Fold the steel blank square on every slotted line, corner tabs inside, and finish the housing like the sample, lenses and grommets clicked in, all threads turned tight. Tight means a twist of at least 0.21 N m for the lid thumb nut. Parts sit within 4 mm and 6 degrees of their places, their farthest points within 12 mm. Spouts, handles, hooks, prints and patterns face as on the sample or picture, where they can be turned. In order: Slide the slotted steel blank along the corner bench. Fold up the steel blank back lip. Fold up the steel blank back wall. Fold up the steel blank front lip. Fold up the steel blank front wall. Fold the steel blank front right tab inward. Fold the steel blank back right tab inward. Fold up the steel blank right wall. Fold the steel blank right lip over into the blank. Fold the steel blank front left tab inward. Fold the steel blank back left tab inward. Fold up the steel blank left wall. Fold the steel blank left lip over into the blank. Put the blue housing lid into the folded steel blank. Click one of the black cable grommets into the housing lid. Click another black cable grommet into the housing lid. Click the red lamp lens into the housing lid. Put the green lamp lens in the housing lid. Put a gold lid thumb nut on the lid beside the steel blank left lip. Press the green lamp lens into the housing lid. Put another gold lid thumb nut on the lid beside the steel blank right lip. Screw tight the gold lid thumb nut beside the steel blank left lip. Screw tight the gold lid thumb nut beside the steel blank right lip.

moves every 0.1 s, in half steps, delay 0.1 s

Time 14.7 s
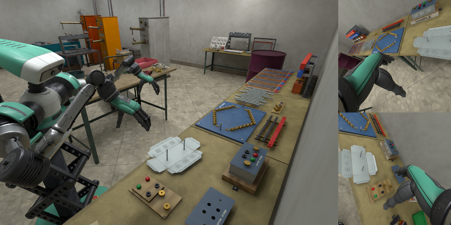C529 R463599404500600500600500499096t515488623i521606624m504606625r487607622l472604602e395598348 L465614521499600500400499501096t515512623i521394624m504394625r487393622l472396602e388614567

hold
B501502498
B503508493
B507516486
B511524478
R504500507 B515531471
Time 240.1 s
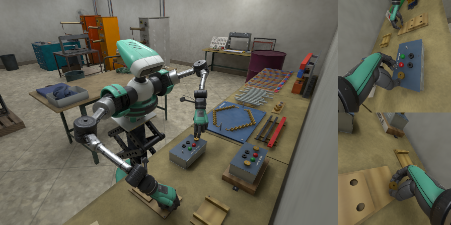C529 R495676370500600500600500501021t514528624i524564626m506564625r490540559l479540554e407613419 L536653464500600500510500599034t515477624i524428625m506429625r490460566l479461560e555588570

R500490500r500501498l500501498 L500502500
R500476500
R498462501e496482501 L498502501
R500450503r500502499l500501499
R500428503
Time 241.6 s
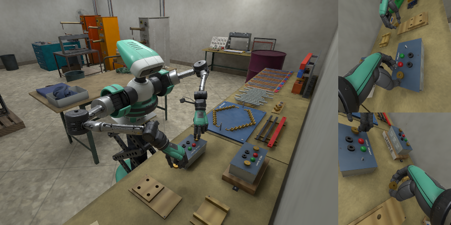C529 R506653407500600500600501504020t514529624i524563625m506564625r490543556l478542551e400604421 L536654464500600500510500599034t515477624i524428625m506429625r490460566l479461560e555589570

R530502605500498500500t501510498e521480501
R530504605502496499500t501511497
R528506599t501508498i500496499m500497499
R523510577500498500500
R515516552500498500500
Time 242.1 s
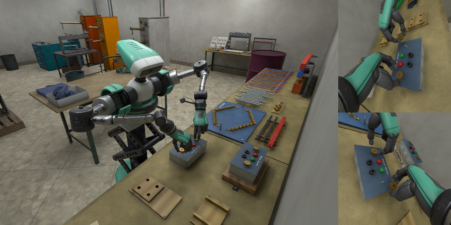C529 R514654434500600500600500506021t514528624i524563625m506564625r490543556l478542551e406601421 L536654464500600500510500599034t515477624i524428625m506429625r490460566l479461560e555589570

R506514526
hold
hold
hold
R500498500
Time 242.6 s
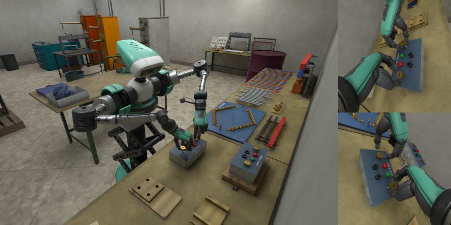C529 R516656438500600500600500507021t514529624i524563625m506565625r490543556l478542551e409600420 L536654464500600500510500599034t515477624i524428625m506429625r490460566l479461560e555589570

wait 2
R498502501
R497506503
R497508503
R498508501
R498508501
R498508501
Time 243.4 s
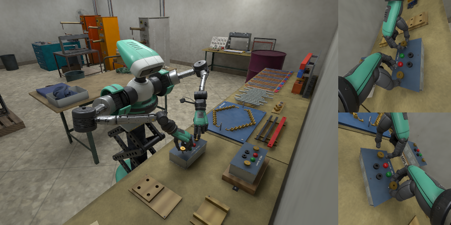C529 R515657439500600500600500507021t514529624i524563625m506565625r490543556l478542551e409601420 L536654464500600500510500599034t515477624i524428625m506429625r490460566l479461560e555589570

hold
hold
hold
R500506500 L498508501
R500512500 L498518501
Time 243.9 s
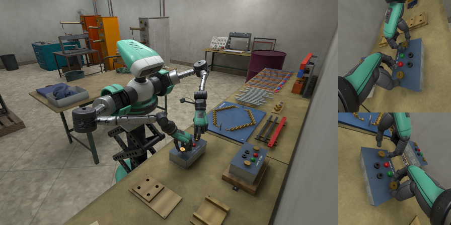C529 R515659439500600500600500507021t514528624i524563625m506565625r490543556l478542551e409601420 L536655464500600500510500599034t515477624i524428625m506429625r490460566l479461560e555589570

R500510500 L500522503
L501520502
L501520502e500502497
Re501492502 L500520500e499498496
L500512500
